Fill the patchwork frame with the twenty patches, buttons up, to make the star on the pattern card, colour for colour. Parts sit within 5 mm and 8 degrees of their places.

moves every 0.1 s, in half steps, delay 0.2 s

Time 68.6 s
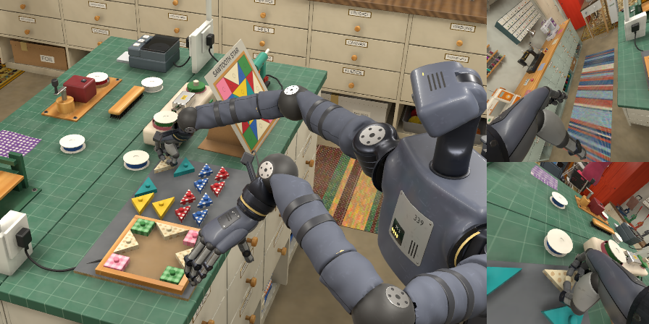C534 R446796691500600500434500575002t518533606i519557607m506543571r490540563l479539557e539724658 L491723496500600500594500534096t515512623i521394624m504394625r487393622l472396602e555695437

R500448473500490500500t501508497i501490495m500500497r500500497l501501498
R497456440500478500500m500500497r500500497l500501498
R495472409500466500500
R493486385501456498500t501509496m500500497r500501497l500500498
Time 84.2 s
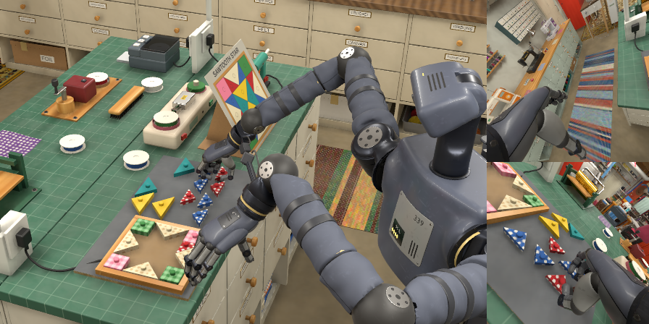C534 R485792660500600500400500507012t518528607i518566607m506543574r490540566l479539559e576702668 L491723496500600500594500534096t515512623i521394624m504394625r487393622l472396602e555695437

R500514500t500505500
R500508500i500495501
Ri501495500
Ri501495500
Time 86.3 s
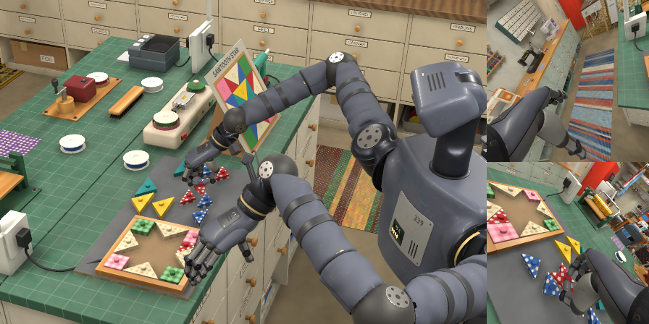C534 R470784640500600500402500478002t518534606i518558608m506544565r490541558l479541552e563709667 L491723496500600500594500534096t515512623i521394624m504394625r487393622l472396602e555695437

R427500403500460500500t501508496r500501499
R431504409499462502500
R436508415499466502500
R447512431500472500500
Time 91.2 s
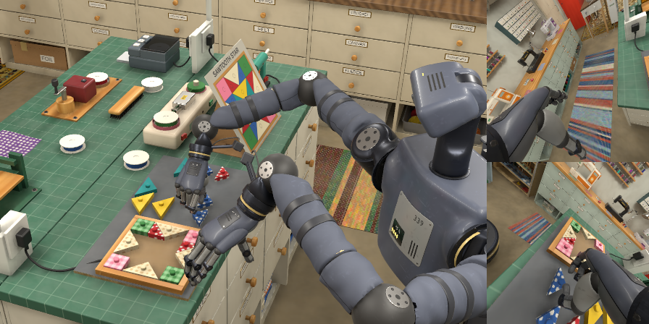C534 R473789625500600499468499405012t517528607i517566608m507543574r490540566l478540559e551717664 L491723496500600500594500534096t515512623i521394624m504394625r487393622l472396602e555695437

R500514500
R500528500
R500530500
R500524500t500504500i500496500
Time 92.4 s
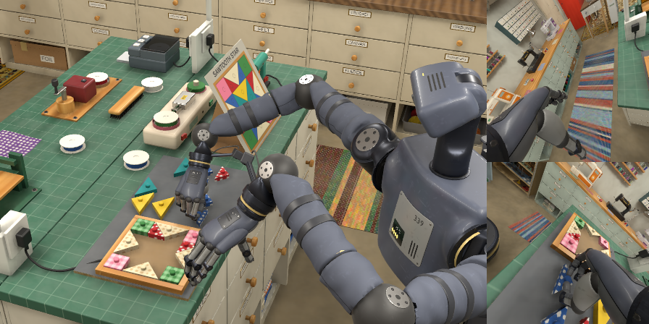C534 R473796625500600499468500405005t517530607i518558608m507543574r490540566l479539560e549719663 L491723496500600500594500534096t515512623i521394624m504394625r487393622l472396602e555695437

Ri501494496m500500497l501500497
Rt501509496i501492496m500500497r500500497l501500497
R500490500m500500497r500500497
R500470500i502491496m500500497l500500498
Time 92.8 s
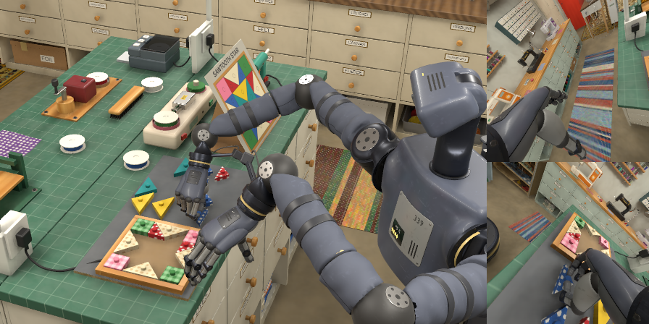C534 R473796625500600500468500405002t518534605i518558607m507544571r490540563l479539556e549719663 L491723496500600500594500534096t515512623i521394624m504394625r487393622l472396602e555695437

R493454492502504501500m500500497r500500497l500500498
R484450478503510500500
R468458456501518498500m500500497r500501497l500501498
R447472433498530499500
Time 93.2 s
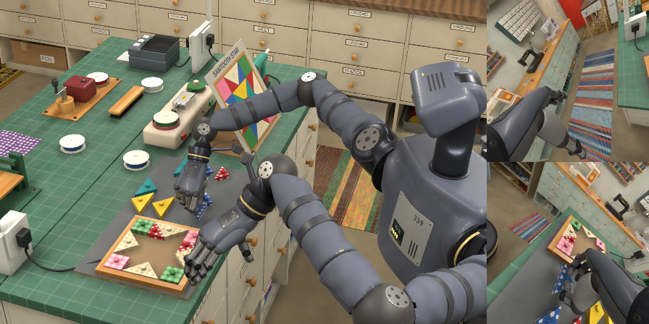C534 R471788624500600501465500406002t518534606i519558608m507544567r491540559l479539554e550718664 L491723496500600500594500534096t515512623i521394624m504394625r487393622l472396602e555695437

R430486413500540500500m500500497l500501498
R421494402500546500500m500501498r499501499e439534467
R418498396499550502500
R416498395500550503500
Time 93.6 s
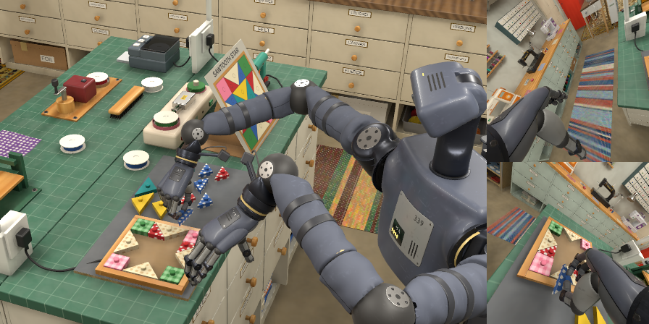C534 R458785607501600500441501419002t518534606i519558608m507544564r490541557l479541552e541724659 L491723496500600500594500534096t515512623i521394624m504394625r487393622l472396602e555695437

R419504398502548501500m500501499r500501499l500501499
R424508404502544501500
R438514422500538503500
R458516446500526503500
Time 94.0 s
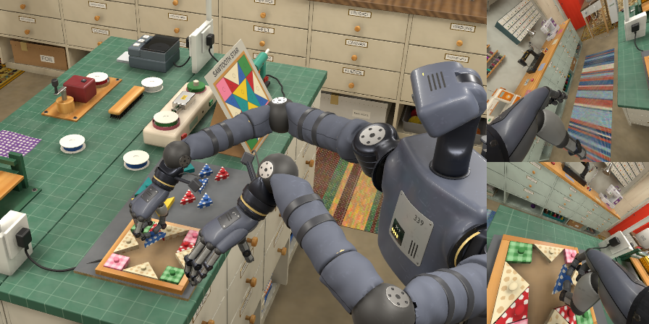C534 R441785585501600500417501444003t518534606i519558608m507545563r490542556l478541551e525731646 L491723496500600500594500534096t515512623i521394624m504394625r487393622l472396602e555695437

R477514470502516501500
R491508488
R498504499
hold
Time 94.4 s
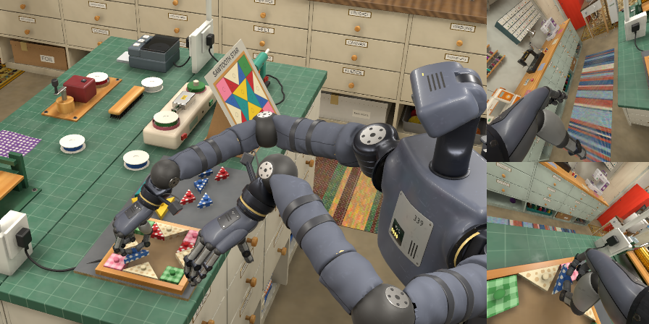C534 R435787577500600500410501455003t518534606i519558608m507545563r490542556l478542551e519734638 L491723496500600500594500534096t515512623i521394624m504394625r487393622l472396602e555695437

hold
hold
hold
R502500501
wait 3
R499502502498504503500
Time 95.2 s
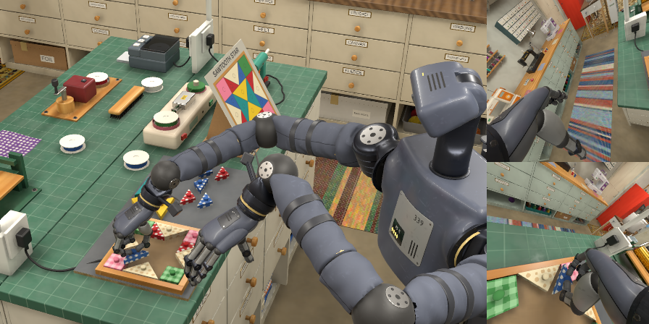C534 R435788578500600500411500455003t518534606i519558608m507545563r490542556l478542551e519734638 L491723496500600500594500534096t515512623i521394624m504394625r487393622l472396602e555695437

R499504502498506506500
R500510500498504506500
R501514498t501507497i501490494r500501500
R501520498
R500522497
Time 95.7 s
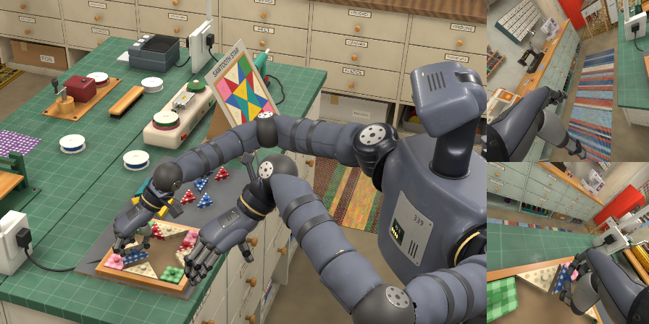C534 R435789578497600499409497458003t518534606i519558608m507545563r490542556l478542551e520735639 L491723496500600500594500534096t515512623i521394624m504394625r487393622l472396602e555695437

R498518496e495502494
R495512494e493500492
R496508495e495502494
R498508499e497500498
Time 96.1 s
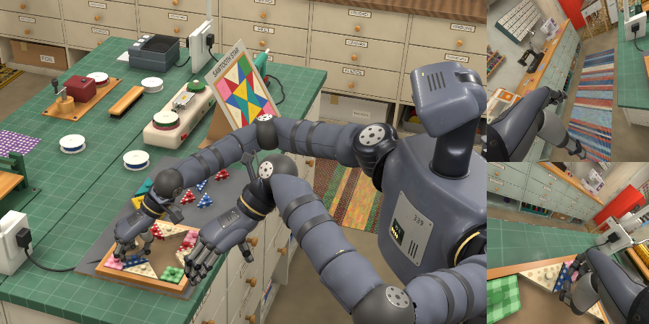C534 R434793577497600499409497458003t518534606i518558608m507545563r490543556l478542551e519736638 L491723496500600500594500534096t515512623i521394624m504394625r487393622l472396602e555695437

R498504499e498500499
hold
hold
hold
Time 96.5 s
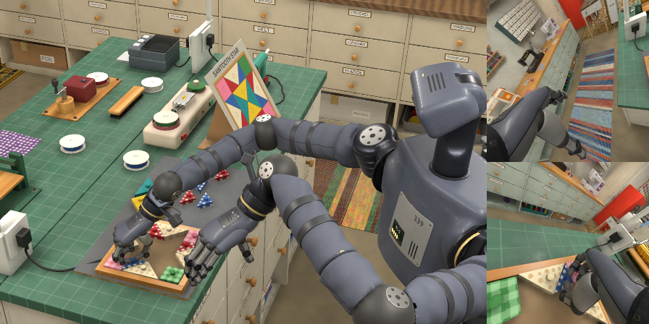C534 R434794576497600499409497458003t518534606i518557608m507545563r490543556l478542551e519736638 L491723496500600500594500534096t515512623i521394624m504394625r487393622l472396602e555695437

Rt500504498i501495497
Rt500501500i500499500
Rt500498500i500501500
Rt500497500i500503500
Rt500495501i499504499
Rt500496501
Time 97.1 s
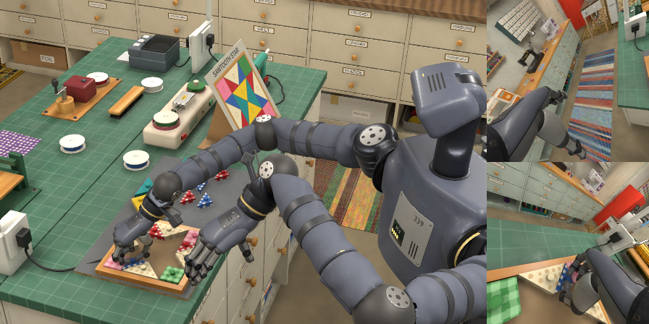C534 R434794576497600499409497458005t518532606i518559608m507545563r490543556l478542551e519736638 L491723496500600500594500534096t515512623i521394624m504394625r487393622l472396602e555695437

Rt500497500
Ri500501500
hold
Rt500499500
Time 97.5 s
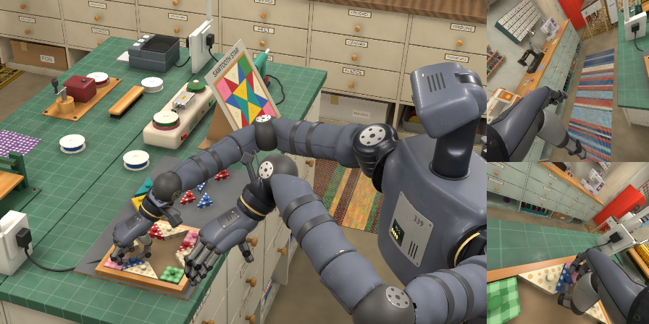C534 R434795576497600499409497458011t518528606i518562607m507545563r490543556l478542551e519736638 L491723496500600500594500534096t515512623i521394624m504394625r487393622l472396602e555695437

R500490500
R502476501t500499500
R506462509i499503500m500499505r500499502l500499504
R511460526t499500500m500498507r500498506l500499503
R522466551501502498500m500499508r500499504l501498506
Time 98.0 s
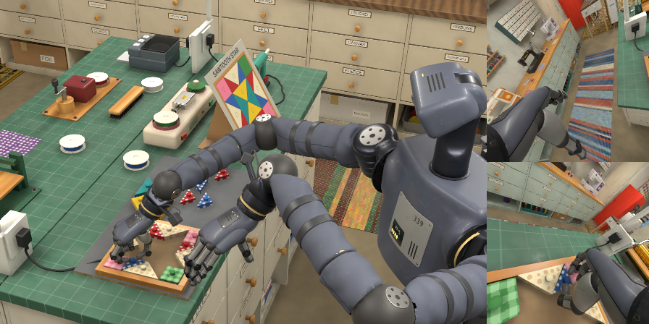C534 R434791577497600499409497458012t518528606i518563607m507545563r490543556l478542551e520735639 L491723496500600500594500534096t515512623i521394624m504394625r487393622l472396602e555695437

R535476581i500501500m500500506r500499503l500499503
R548488603500502497500m500500505r500500502
R554494618500502497500l500500502
R557496625500504497500r500500502
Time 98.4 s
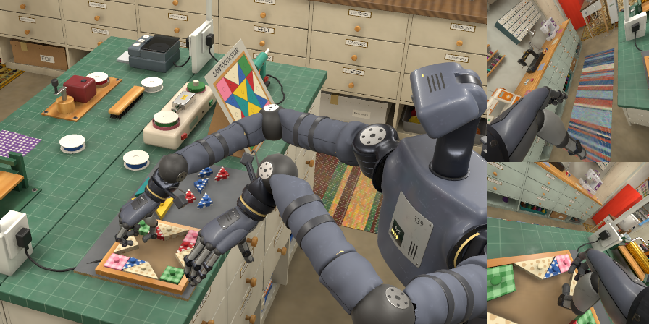C534 R439785590497600500409497459012t517528606i517566607m507544572r490541561l478540556e529730650 L491723496500600500594500534096t515512623i521394624m504394625r487393622l472396602e555695437

R556498626r500500502
R557502625500502497500r500500502l501500502
R557504625500504497500r500500502
R555506621
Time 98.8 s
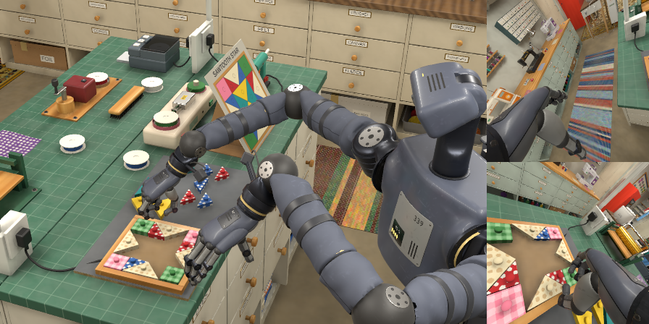C534 R451785616498600500408498461012t517528606i518566607m507543574r490541564l478539558e547720662 L491723496500600500594500534096t515512623i521394624m504394625r487393622l472396602e555695437

R550510614501502498500r500499501
R541516593501502498500r500499501
R529522564501502498500
R515518536
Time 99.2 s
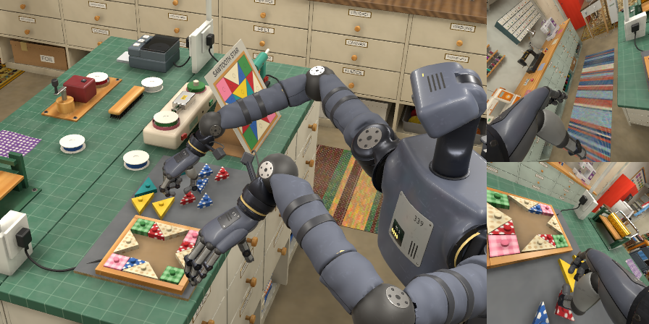C534 R462786641499600500407499463012t517528606i518566607m507543574r490540565l479539559e559712666 L491723496500600500594500534096t515512623i521394624m504394625r487393622l472396602e555695437

R505508514
hold
hold
hold
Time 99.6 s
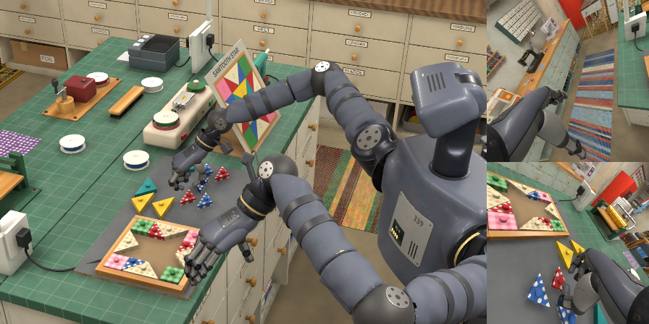C534 R465789648500600500407500464012t517528606i518566607m507543574r490540566l479539559e560711667 L491723496500600500594500534096t515512623i521394624m504394625r487393622l472396602e555695437

hold
hold
R500500497
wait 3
R500514500
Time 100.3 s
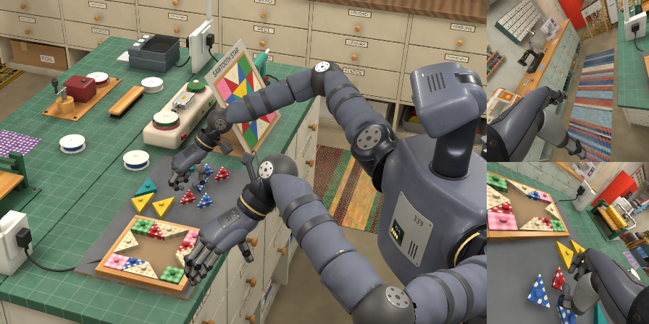C534 R465789648500600500407500463012t517528606i518566607m507543574r490540566l479539559e560711667 L491723496500600500594500534096t515512623i521394624m504394625r487393622l472396602e555695437

R501528498
R501532498
R500524500t500504500i500496500
R500516500t500505500i500495500
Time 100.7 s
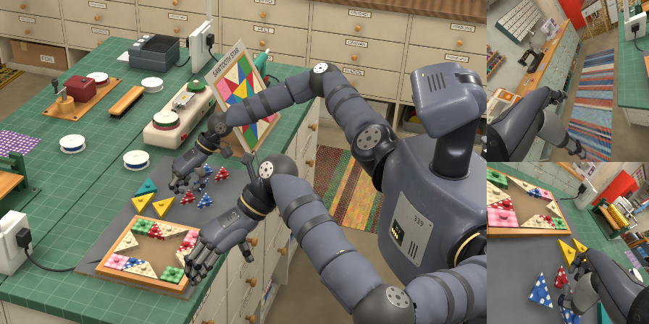C534 R465794647500600500407500463012t517528606i518566607m507543574r490540566l479539559e558712666 L491723496500600500594500534096t515512623i521394624m504394625r487393622l472396602e555695437

R500508500
Ri500495500
Rt500502500i500495500
hold
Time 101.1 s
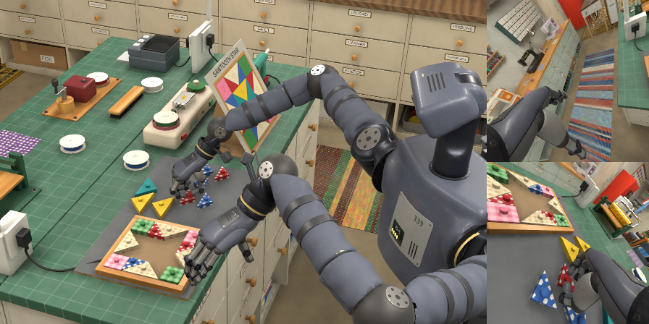C534 R465796647500600500407500464005t517532606i518561608m507543574r490540566l479539559e558713666 L491723496500600500594500534096t515512623i521394624m504394625r487393622l472396602e555695437

Rt500499499i500499499
Rt501503498i501496498m500500498r500501498l500500499
Rt501507496i501493496m500500497r500500497l500500497
Rt501508496m500500497
Rt501509496i502491496m500500497r500500497
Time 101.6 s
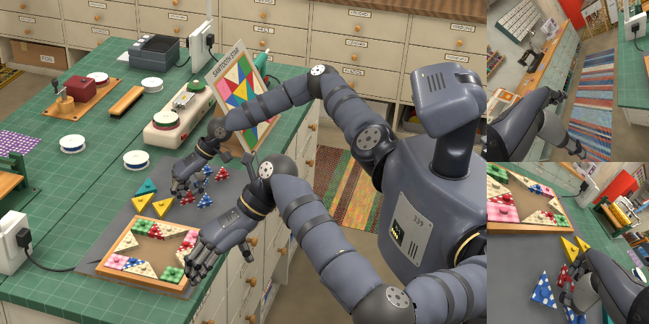C534 R465796647500600500407500464003t518533606i518558607m507544573r490540565l479539559e558713666 L491723496500600500594500534096t515512623i521394624m504394625r487393622l472396602e555695437

R500490500m500500497r500500497l501501498
R500470500m500500497l501501498
R496454492500504500500m500500497r500500497l501501498
R490450477500508500500i501491495m500500497l500500498
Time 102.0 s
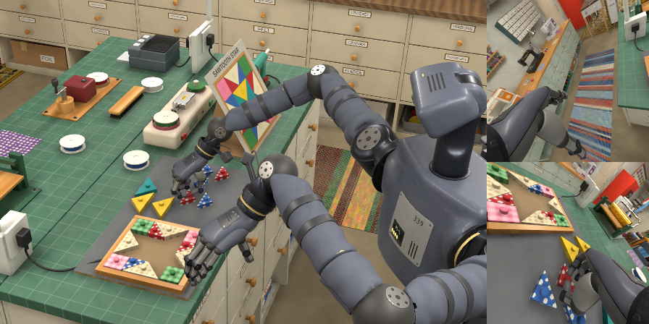C534 R465795648500600500407500463002t518534606i519558608m507544569r491540561l479540556e558712666 L491723496500600500594500534096t515512623i521394624m504394625r487393622l472396602e555695437

R476458455500516500500m500500497r500500497l500500498
R461474431498524499500
R448488409498532499500m500501497r499501498l500500498
R442494397500538500500
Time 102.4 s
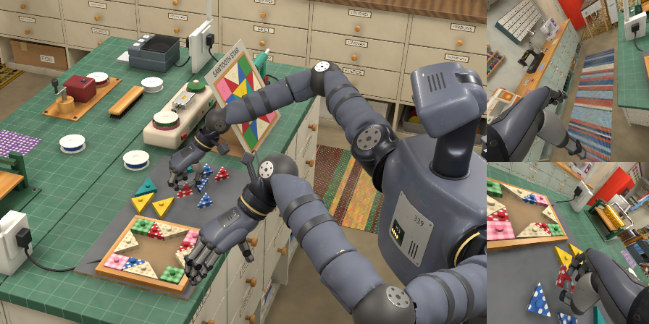C534 R462785641500600500404500472002t518534606i519558608m507544565r491540558l479540553e557713666 L491723496500600500594500534096t515512623i521394624m504394625r487393622l472396602e555695437

R438494392502540501500
R438496392502542501500r500501499l500501499e409554452
R438500392502542501500e403554436
R436498392502540501500e401552422
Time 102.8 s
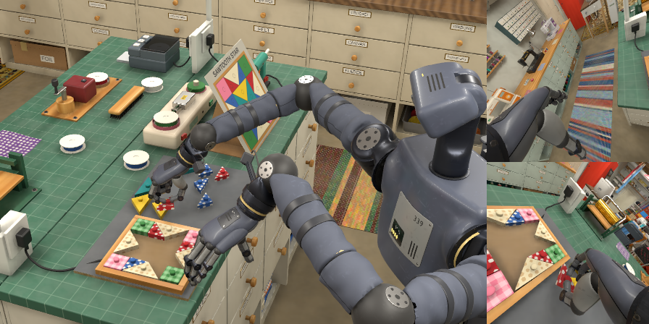C534 R450784619501600500400501498002t518534606i519558608m507545563r490541557l479540552e540724658 L491723496500600500594500534096t515512623i521394624m504394625r487393622l472396602e555695437

R443510395500540500500r500502499e406546412
R446508402500536500500
R455512419500530500500
R470516443502522501500
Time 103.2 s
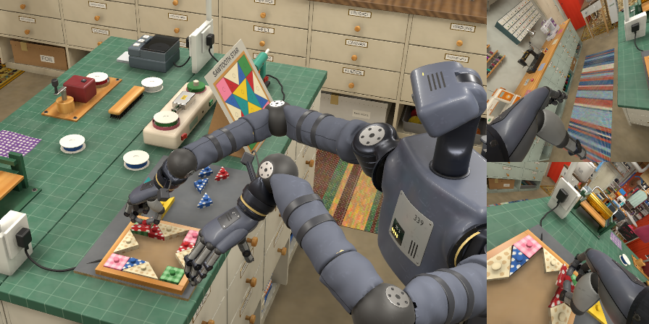C534 R437785597500600500404500527002t518534606i519558608m507545563r490542556l478541551e521734640 L491723496500600500594500534096t515512623i521394624m504394625r487393622l472396602e555695437

R484514468502512501500
hold
hold
hold
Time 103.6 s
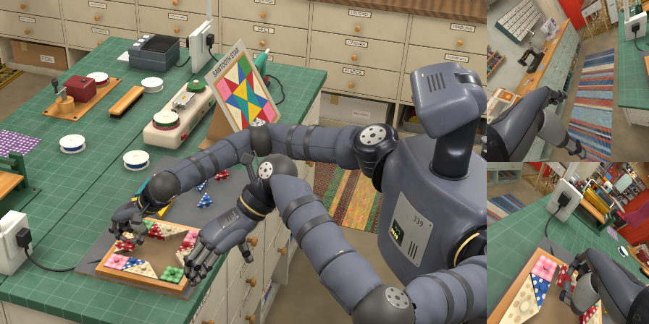C534 R431787586500600500408500540002t518534606i519558608m507545563r490543556l478541551e514737631 L491723496500600500594500534096t515512623i521394624m504394625r487393622l472396602e555695437

hold
R503510500502500504500
R503520500504498505500
R502524501
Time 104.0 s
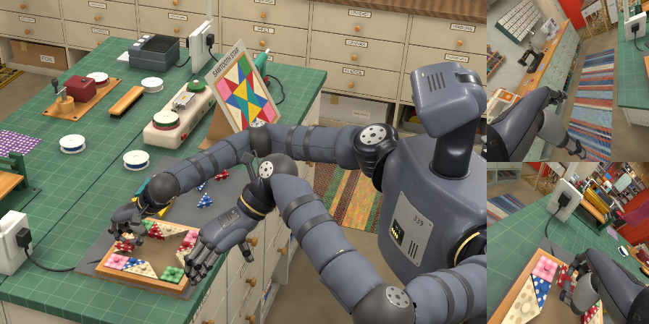C534 R431788586500600500408500540002t518534606i519558608m507545563r490543556l478541551e515737631 L491723496500600500594500534096t515512623i521394624m504394625r487393622l472396602e555695437

R502522501
R496518499
R491514498
R492510497
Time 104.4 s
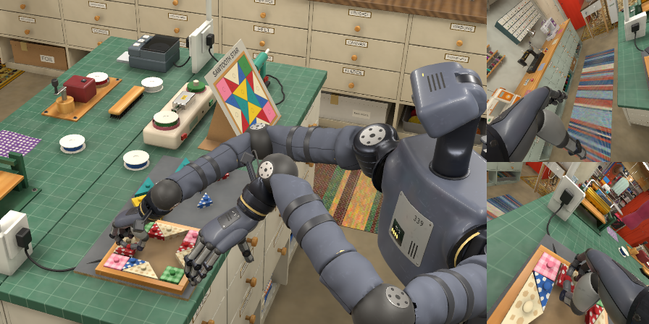C534 R431792587498600502408497539002t518534606i519558608m507545563r490543556l478541551e515739631 L491723496500600500594500534096t515512623i521394624m504394625r487393622l472396602e555695437

R497508498
hold
hold
Rt501508497i502490494
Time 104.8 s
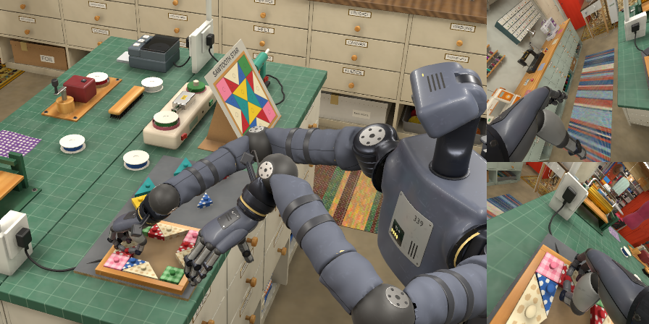C534 R430794586498600502408497539002t518534606i519558608m507545563r490543556l478541551e515740630 L491723496500600500594500534096t515512623i521394624m504394625r487393622l472396602e555695437

hold
Rt500506498i501492496
Rt499502499i499497498
Rt500499500i499501500
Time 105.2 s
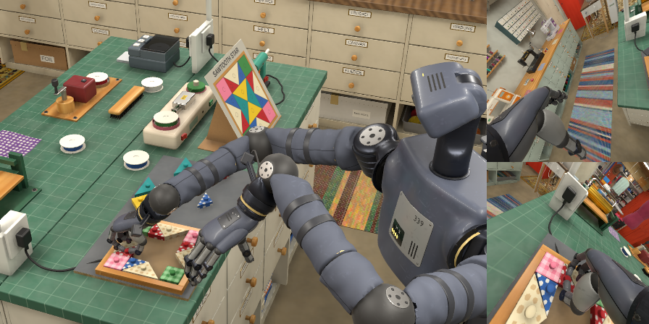C534 R430794586498600502408497539002t519534606i520558608m507545563r490543556l478541551e515740630 L491723496500600500594500534096t515512623i521394624m504394625r487393622l472396602e555695437

Rt500497500i499502500
Rt500496500i500503500
Rt500496501i500504500
Rt500498500
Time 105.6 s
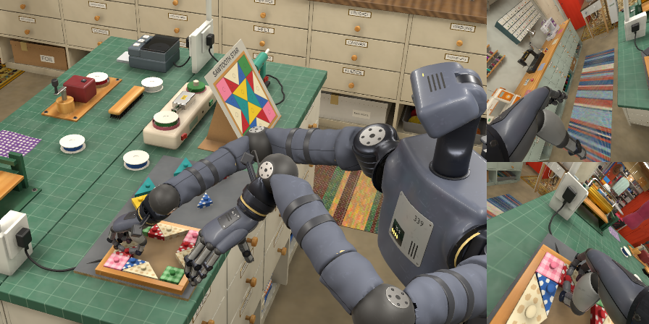C534 R430794586498600502408497539005t518532606i519560608m507545563r490543556l478541551e515740630 L491723496500600500594500534096t515512623i521394624m504394625r487393622l472396602e555695437

Ri499503500
Rt500501499
hold
R500496500
R500482500
R500468503t500498500i500503500m500499503r500499502l500499501
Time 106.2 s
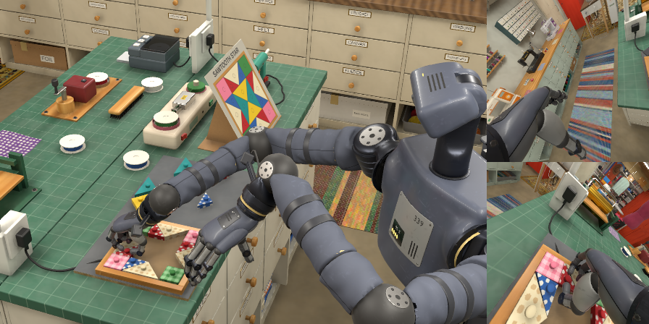C534 R430795586498600502408497539009t518530605i518564608m507545563r490543556l478541551e515740630 L491723496500600500594500534096t515512623i521394624m504394625r487393622l472396602e555695437

R509462514t500498501m500499506r500497503l501497503
R521462533500502500500t499498501r500498506l500498505
R535472561i499500500m500500506r500499504l500499503
R547484587500504500500m499500506r500500503l500500502
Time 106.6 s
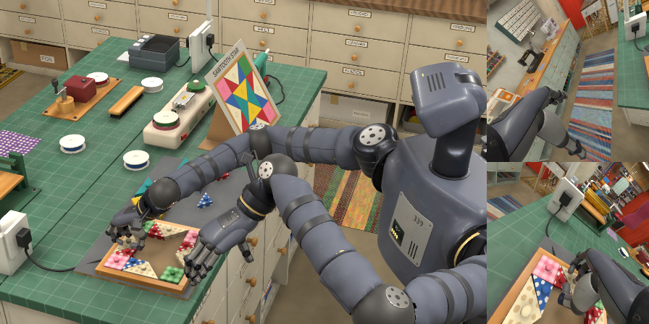C534 R431788588498600502408497539011t518529606i518566608m507544567r490541558l479539553e516737634 L491723496500600500594500534096t515512623i521394624m504394625r487393622l472396602e555695437

R558492606498504499500r500500502l500501503
R564496612498504499500r500500502
R564498615498504499500m500500501r500500502
R565498613500504497500r500500502l501500502
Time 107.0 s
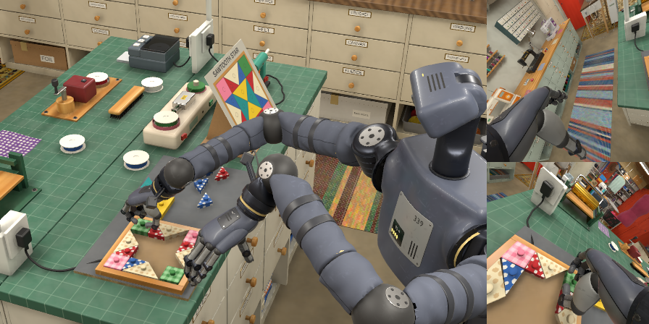C534 R441785607498600501409497542012t517528606i517566608m506543573r490541562l478539557e530731650 L491723496500600500594500534096t515512623i521394624m504394625r487393622l472396602e555695437

R566498616500504497500r500500502
R566500616498504499500r500500502
R566502616498504499500l500499501
R565504613500504497500
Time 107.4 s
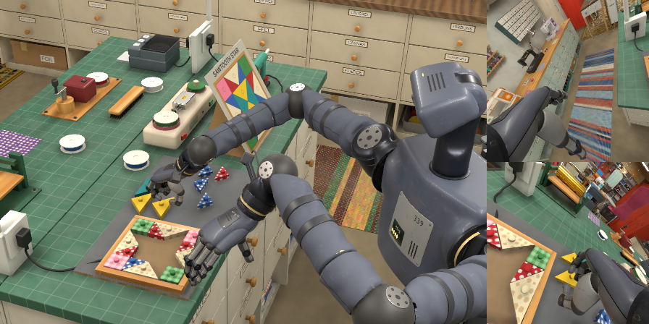C534 R455785632499600501411498545012t517528606i517566608m506543574r490541565l479540559e549719663 L491723496500600500594500534096t515512623i521394624m504394625r487393622l472396602e555695437

R560508607500504497500e567452517
R553512597e554464511
R539518571498502499500e538476506
R527522547
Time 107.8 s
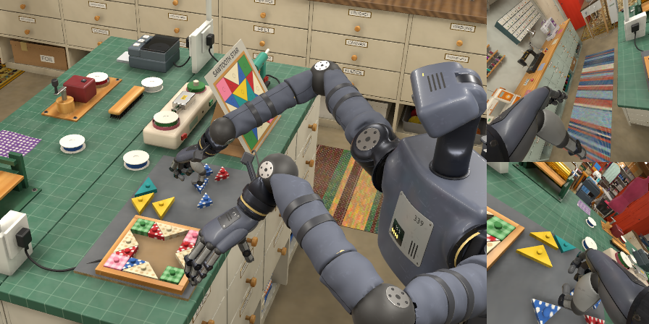C534 R468786655500600500412500547012t517528606i517566608m506543574r490541566l478539560e563708667 L491723496500600500594500534096t515512623i521394624m504394625r487393622l472396602e555695437

R513514522500502500500
hold
hold
hold
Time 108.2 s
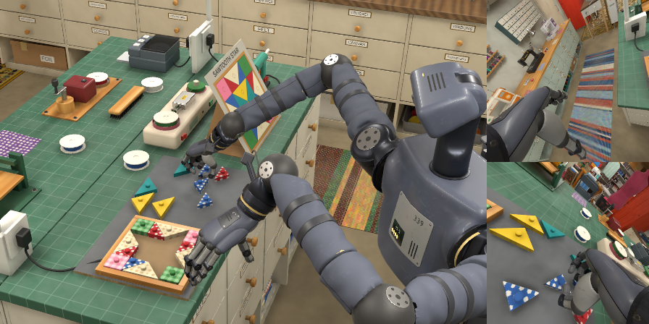C534 R473790664500600500412500548012t517528606i517566608m506543574r490541566l478539560e566706668 L491723496500600500594500534096t515512623i521394624m504394625r487393622l472396602e555695437

R500514500
R500528500
R500532500
R500524497t500504500i500496500
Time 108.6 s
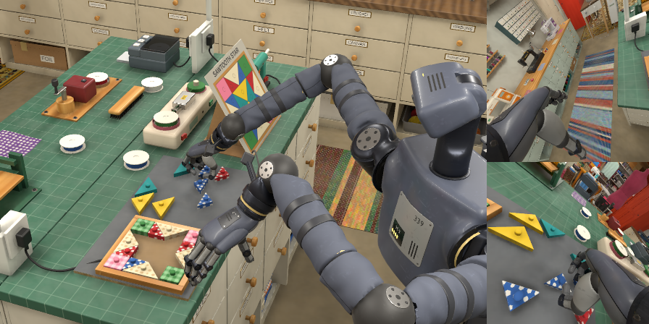C534 R473792664500600500412500548012t517528606i517566608m506543574r490541566l478539560e565707667 L491723496500600500594500534096t515512623i521394624m504394625r487393622l472396602e555695437

R501514498t500505500i500495500
R500506500
R500502500i500495500
Ri500495500
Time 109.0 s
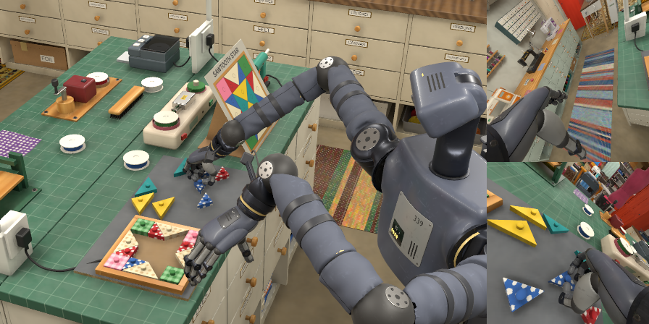C534 R473796664500600500412500548006t517532606i518562608m506543574r490541566l478539560e564708667 L491723496500600500594500534096t515512623i521394624m504394625r487393622l472396602e555695437

Rt500496500i500495500
Rt500498500i500499500
Rt501503498i501497498m500500499l501500499
Rt501508497i501494496m500500497r500500497l501500497
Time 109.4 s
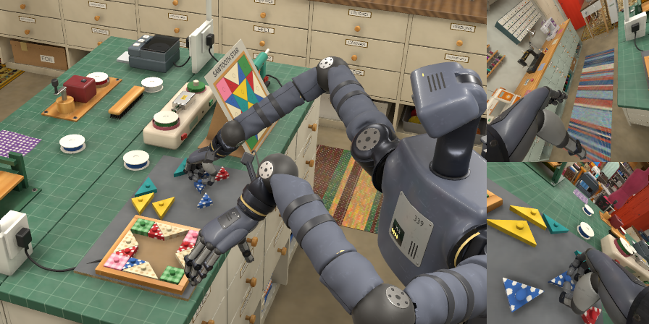C534 R473796664500600500412500548005t517530606i518558608m506543574r490541566l478539560e564708667 L491723496500600500594500534096t515512623i521394624m504394625r487393622l472396602e555695437

Rt501509496i501492496
R500488500m500500497
R500470500t501508497i502491496m500500497r500500497l501500497
R498454489500496500500t501509497m500500497
